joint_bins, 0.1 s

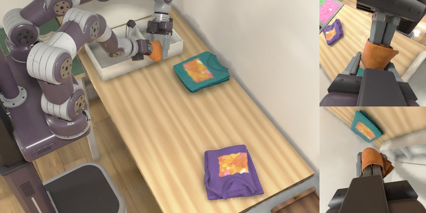R joints -37 -4 82 71 45 -29 114, 494 39 239, 80 17 -58, -52 67 -52, 7. L joints -4 65 11 47 -147 -85 13, 514 35 213, -44 -51 -74, -42 85 -33, 66. Torso joints 786. Base. Camera -82 -970 1313, 33 54 -78, 85 -52 0

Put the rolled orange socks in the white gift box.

128 128 128 128 128 128 128 0 128 128 128 128 128 128 128 168 128 128 128 128
